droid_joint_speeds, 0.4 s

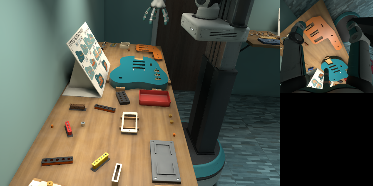R joints 57 12 129 0 38 -147, 277 -332 239, 0 0 -100, 0 100 0, 158, tips 0 -90 147, 85 -28 147, 53 73 147, -53 73 147, -85 -28 147. Torso joints 830. Base. Camera 596 1365 600, -12 -86 -49, -99 10 7

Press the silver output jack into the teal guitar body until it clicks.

[0.00, 0.00, 0.00, 0.00, 0.00, 0.00, 0.00, 0.000, 0.000, 0.000, 0.000, 0.000, 0.000, 0.000, 0.000, 0.000, 0.000, 0.000, 0.000, 0.000, 0.000, 0.000, 0.000, 0.010, -0.031, 0.018]
